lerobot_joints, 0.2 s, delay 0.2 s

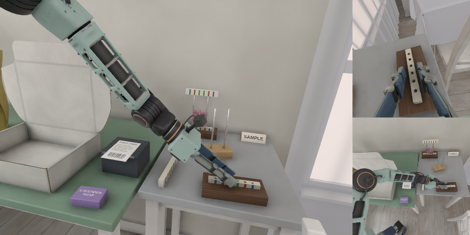R joints -42 69 -32 89 -63 27 -42, 687 14 55, 56 -59 -58, -73 -69 -1, 28. Torso joints 386. Camera 262 -271 389, 59 73 -34, 79 -62 5
{"j1.pos": -41.9, "j2.pos": 69.4, "j3.pos": -31.6, "j4.pos": 88.7, "j5.pos": -63.2, "j6.pos": 26.7, "j7.pos": -42.5, "grip.pos": 21, "t1.pos": 386.4}

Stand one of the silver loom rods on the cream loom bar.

{"j1.pos": -43.6, "j2.pos": 64.4, "j3.pos": -30.2, "j4.pos": 90.2, "j5.pos": -64.6, "j6.pos": 26.2, "j7.pos": -47.1, "grip.pos": 21, "t1.pos": 386.4}
